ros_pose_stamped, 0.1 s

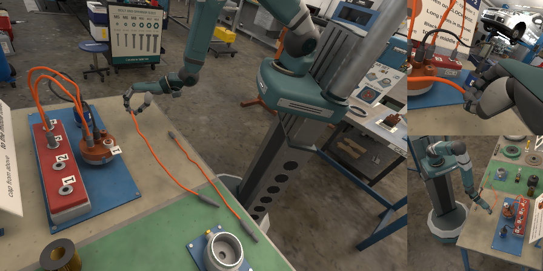R 583 184 943, 32 32 -89, 94 -2 33, 13, tips 15 33 124, 20 61 125, 5 62 125. Base. Camera 356 800 1403, -6 -77 -63, -97 -10 21
pose: {position: {x: 0.5826, y: 0.1841, z: 0.9431}, orientation: {x: 0.676, y: 0.699, z: 0.233, w: 0.001}}
gripper: {position: 0.0130}
thumb: {thumb_x: 0.0149, thumb_y: 0.0335, thumb_z: 0.1237}
index: {index_x: 0.0201, index_y: 0.0610, index_z: 0.1248}
middle: {middle_x: 0.0046, middle_y: 0.0619, middle_z: 0.1250}
base: {forward: 0.0000, left: 0.0000, turn_left: 0.000}

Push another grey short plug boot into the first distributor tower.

pose: {position: {x: 0.5855, y: 0.2209, z: 0.9545}, orientation: {x: 0.700, y: 0.640, z: 0.308, w: -0.074}}
gripper: {position: 0.0000}
thumb: {thumb_x: 0.0169, thumb_y: 0.0505, thumb_z: 0.1177}
index: {index_x: 0.0201, index_y: 0.0490, index_z: 0.1208}
middle: {middle_x: 0.0046, middle_y: 0.0559, middle_z: 0.1230}
